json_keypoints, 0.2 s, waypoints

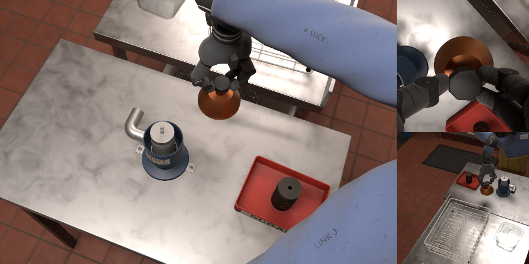R 585 -523 1072, 0 0 -100, 3 -100 0, 32, tips 0 -27 176, 15 28 178, -15 28 178. Camera 87 -288 1918, 42 -16 -90, -31 -95 2
{"arm": {"points": [585.0, -523.4, 1191.9, 584.1, -497.4, 1071.9, 585.8, -549.3, 1071.9], "thumb": [0.0, -26.8, 176.0], "index": [15.2, 27.5, 177.7], "middle": [-15.2, 27.7, 177.7]}}

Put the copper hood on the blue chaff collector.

{"arm": {"points": [575.1, -494.2, 1227.4, 573.4, -475.7, 1107.4, 576.5, -512.4, 1107.3], "thumb": [0.0, 1.1, 164.5], "index": [15.2, 5.6, 169.8], "middle": [-15.2, 5.8, 169.7]}}
